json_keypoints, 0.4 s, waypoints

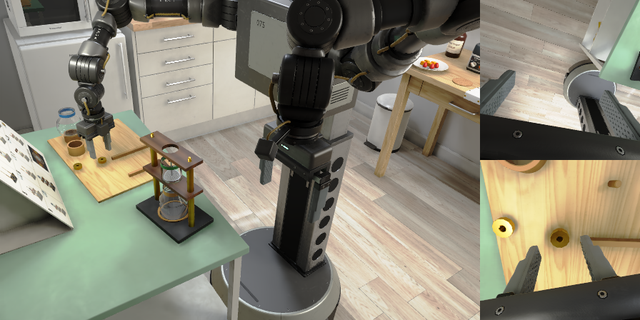R 538 -362 57, -1 0 -100, -95 -32 1, 52. L 473 430 380, 0 0 -100, 0 -100 0, 110. Base. Camera 881 794 820, -52 -64 -57, -79 61 5
{"right": {"points": [538.5, -362.5, 176.8, 571.9, -350.7, 56.6, 503.3, -373.6, 57.0]}, "left": {"points": [472.6, 430.1, 499.6, 472.5, 365.0, 379.6, 472.6, 495.0, 379.5]}, "base": [0.0, 0.0, 0.000]}

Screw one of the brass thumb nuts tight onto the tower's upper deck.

{"right": {"points": [537.8, -362.7, 152.0, 571.8, -351.6, 31.9, 503.2, -374.5, 32.1]}, "left": {"points": [472.4, 430.7, 499.5, 472.3, 365.6, 379.5, 472.4, 495.6, 379.5]}}
